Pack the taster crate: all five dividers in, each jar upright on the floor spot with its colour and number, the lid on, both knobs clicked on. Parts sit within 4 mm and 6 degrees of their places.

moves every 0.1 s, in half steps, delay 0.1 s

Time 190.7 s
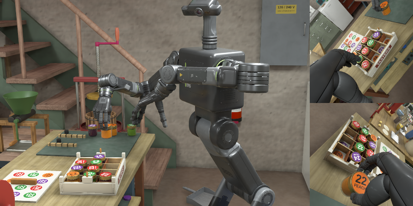C513 R443639731500600501483501401044t515516624i524575625m506576625r490542557l478541551e490615815 L497609642500600500587500451096t515512623i521394624m504394625r487393622l472396602e578557580

R539504368498492502500e461544401
R542512387
R536522411498496500500
R530532438
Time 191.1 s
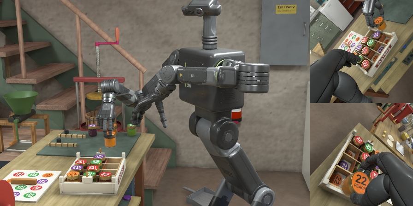C513 R451641706500600501487501401044t515516624i524575625m506576625r489542556l478542551e482624795 L497609641500600500587500451096t515512623i521394624m504394625r487393622l472396602e578557580

R517536468500498500500
R508526489500498502500
R502512498
hold
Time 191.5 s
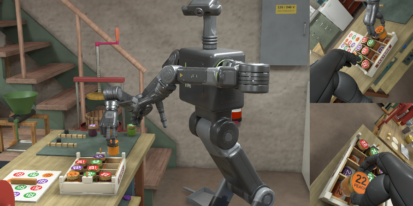C513 R454647699500600501489501401044t515516624i524575625m506576625r489542556l478542551e483628789 L497609642500600500587500451096t515512623i521394624m504394625r487393622l472396602e578557580

hold
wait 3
R501498504
hold
R502496502
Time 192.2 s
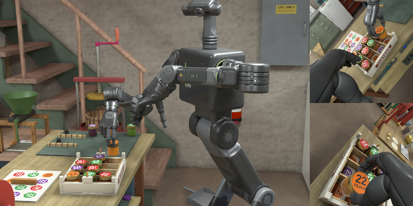C513 R454648700500600500489500401044t515516624i524575625m506576625r489542556l478542551e483628789 L497609642500600500587500451096t515512623i521394624m504394625r487393622l472396602e578557580

hold
hold
hold
R500512500
R500530500
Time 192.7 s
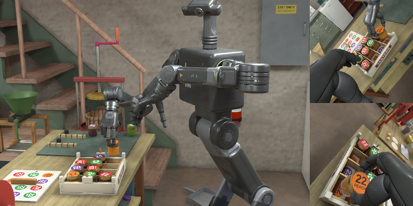C513 R454648700500600500489500401044t515516624i524575625m506576625r489542556l478542551e483628789 L497609642500600500587500451096t515512623i521394624m504394625r487393622l472396602e578557580

R502550500
R502560500
R502560500
R502550502
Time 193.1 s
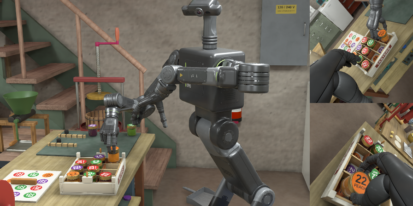C513 R454657699500600500489500401044t515516624i524575625m506576625r489542556l478542551e487630790 L497609642500600500587500451096t515512623i521394624m504394625r487393622l472396602e578557580

R502532502
R500518502
R500506500
Rt501526494m500487497r500501500
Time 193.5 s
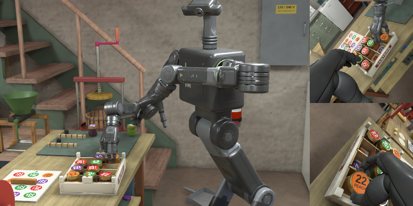C513 R454665700500600500489500401044t515516624i524575625m506576625r489542556l478542551e489632791 L497609642500600500587500451096t515512623i521394624m504394625r487393622l472396602e578557580

hold
hold
Rt501514498i499493499m500493498
R500498500t501500500i500500501m500499500r500499500
Rt500499500i500501500m500501500
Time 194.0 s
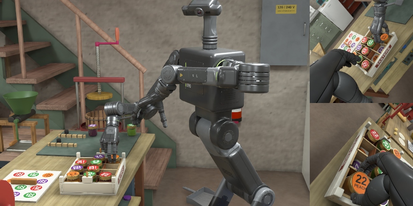C513 R454665700499600500489500401045t515516624i524575625m506576625r490543556l478542550e489632791 L497609642500600500587500451096t515512623i521394624m504394625r487393622l472396602e578557580

R500494500t500499500i500502500m500502500
R500478502t500499500i500502500m500503500
R500458502t500498500i500503500m500503500
R498430502500502500500t500492500i500508500m500508500r500499503l501498502
R497408508500504500500t500493500i500508500r500499504l501498505e471482493
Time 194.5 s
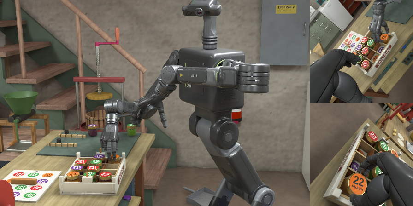C513 R454661700499600500489500401051t515513624i524578625m506579625r490542556l478542550e488631791 L497609642500600500587500451096t515512623i521394624m504394625r487393622l472396602e578557580

R486390526500506500500t500495500r500499508l500499504e467472505
R474388553500510500500t500499500i500503500r500499506l500499503
R459404583500512500500l500499504
R451428606500512498500r500500502l501499504
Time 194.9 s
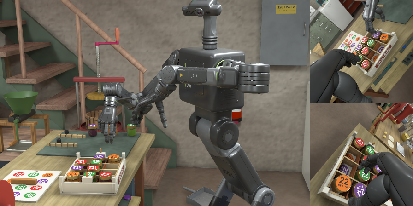C513 R451640705499600500484500401064t515507625i524586625m506586625r490540563l478540555e482625792 L497609641500600500587500451096t515512623i521394624m504394625r487393622l472396602e578557580

R445452619500512498500r500500502l501500504
R444466627500514500500l501500502e526456581
R445480629500514500500e537462577
R447488631500514500500e541462571
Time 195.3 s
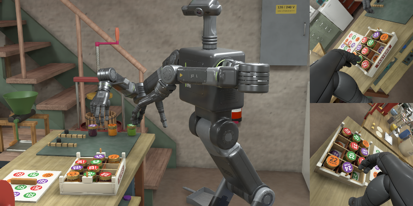C513 R440629728500600500475500403065t515507625i524586625m506586625r490540566l479539559e483615808 L497609642500600500587500451096t515512623i521394624m504394625r487393622l472396602e578557580

R449494632502516500500e545464564
R453498632502516500500e543472551
R455500633502516500500e539480538
R459500633502516500500
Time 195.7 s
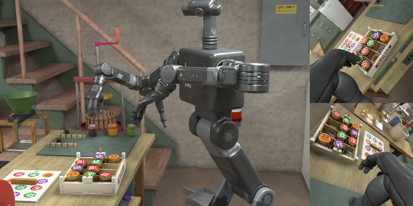C513 R430627755500600500465500406065t515507625i524586625m506586625r490540566l479539560e492608821 L497609642500600500587500451096t515512623i521394624m504394625r487393622l472396602e578557580

R461498636502516500500
R463500636502514498500
R465502634502514498500
R469508635502514500500
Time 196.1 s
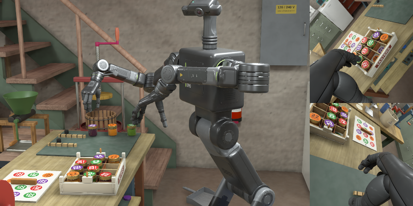C513 R421627783500600500455500411065t515507625i524586625m506586625r490540566l479539560e498605827 L497609642500600500587500451096t515512623i521394624m504394625r487393622l472396602e578557580

R473524635502516500500
R476540628502514500500
R481564610502512498500
R484582591502512498500
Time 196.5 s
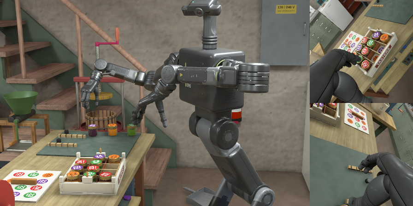C513 R415632811500600499446499416065t515507625i524586625m506586625r490540566l479539560e499603828 L497609642500600500587500451096t515512623i521394624m504394625r487393622l472396602e578557580

R490592561502510498500
R495586534502508500500
R498572514502506500500
R499552504502504500500
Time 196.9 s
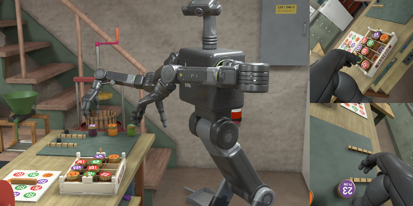C513 R413649825500600499440500420065t515507625i524586625m506586625r490540566l479539560e498606826 L497609642500600500587500451096t515512623i521394624m504394625r487393622l472396602e578557580

R500528500
hold
hold
hold
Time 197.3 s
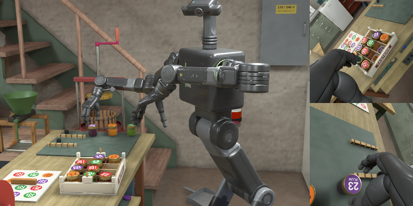C513 R413657826500600500439500421065t515507625i524586625m506586625r490540566l479539560e497608824 L497609642500600500587500451096t515512623i521394624m504394625r487393622l472396602e578557580

hold
hold
R501498496
R501498494
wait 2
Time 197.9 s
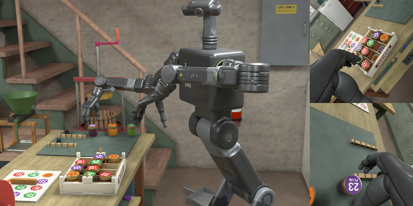C513 R413657826500600500439500421065t515507625i524586625m506586625r490540566l479539560e498608824 L497609642500600500587500451096t515512623i521394624m504394625r487393622l472396602e578557580

hold
R500508498
R501520496
R501532496
R500532498
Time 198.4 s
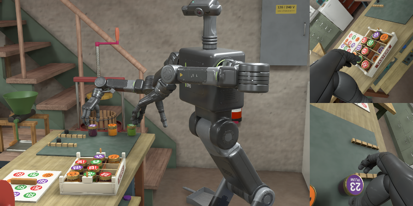C513 R413659825500600500439500421065t515507625i524586625m506586625r490540566l479539560e497609824 L497609642500600500587500451096t515512623i521394624m504394625r487393622l472396602e578557580

R500528498
R500516498
R500506498
hold
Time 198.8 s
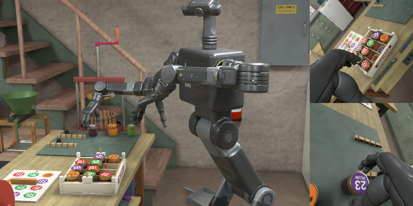C513 R413665825500600500439500421065t515507625i524586625m506586625r490540566l479539560e497611822 L497609642500600500587500451096t515512623i521394624m504394625r487393622l472396602e578557580

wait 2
Rt500505500i500495500m500495500
hold
Ri500495500m500495500
Rt500504500i500495500m501495500
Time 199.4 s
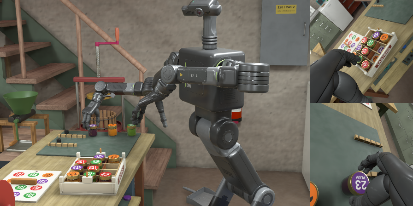C513 R413665826500600500439500421058t515510625i524583625m506583625r490540566l479539560e497611822 L497609642500600500587500451096t515512623i521394624m504394625r487393622l472396602e578557580

Rt500504500i500495500m501495500
Rt500504500i500495500m500495500
Rt500504500i500495500m500495500
Rt500499500i500495500m499500500
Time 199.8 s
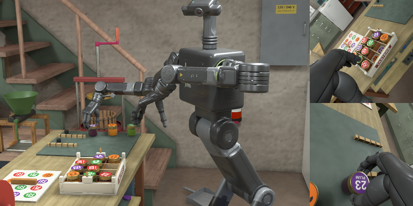C513 R413665825500600500439500421048t515514625i524577626m506577626r490540566l479539560e497611822 L497609642500600500587500451096t515512623i521394624m504394625r487393622l472396602e578557580

Rt500504499i499498499m500498499
Rt501515498i499494499m500493498r500500498l500501498
Rt502526495i499490498m500488497r500500497l500500497
Rt502527495i499488498m500488497l501500497
R500486498t502527494i499487497m499486496r500500497l501500497
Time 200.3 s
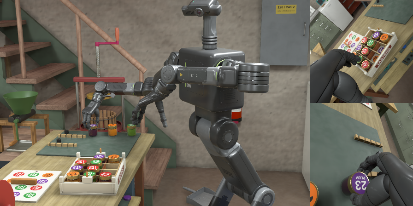C513 R413665826500600500439500421045t515515624i524575625m506576625r490540564l479539558e497611822 L497609642500600500587500451096t515512623i521394624m504394625r487393622l472396602e578557580

R500468498r500500497
R501442492500496500500l500500498
R505420483500490500500i498487498r500500497l500500498
R512408459500482500500
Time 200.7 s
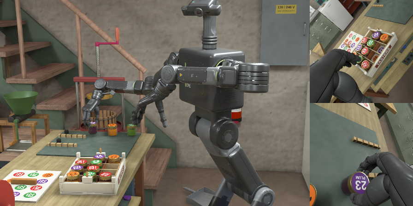C513 R413659825500600500439500421044t515516624i524575625m506575625r490540561l479539555e497610823 L497609642500600500587500451096t515512623i521394624m504394625r487393622l472396602e578557580

R521408430500478500500t501527494r500501497l500501498
R530424399500474500500e514494512
R533448380500472500500e512502504
R537468368498470500500r500501498l500501499
